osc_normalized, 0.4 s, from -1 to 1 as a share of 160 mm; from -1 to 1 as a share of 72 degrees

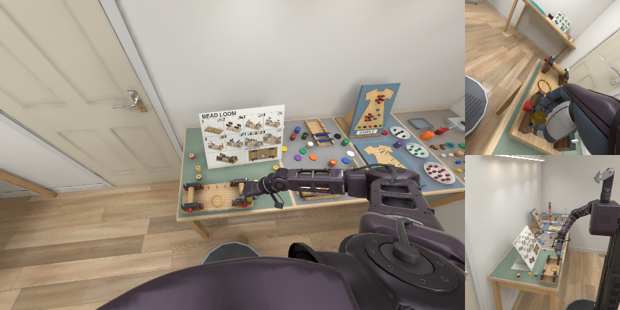R 341 -118 85, 0 -1 -100, 21 98 -1, 17, tips 12 24 104, 21 54 105, 4 54 104, -8 34 51, -18 33 46. Base. Head -8 55. Camera 122 -13 748, 57 -8 -82, -14 -99 0

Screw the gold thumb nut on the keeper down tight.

[0.001, 0.003, -0.003, 0.001, -0.002, -0.544, 0.93, 0.000, -0.059, 0.032, -0.002, 0.031, 0.013, 0.006, 0.026, 0.012, 0.001, 0.005, -0.020, -0.002, 0.006, -0.011, 0.000, 0.000, 0.000, 0.000, 0.000]
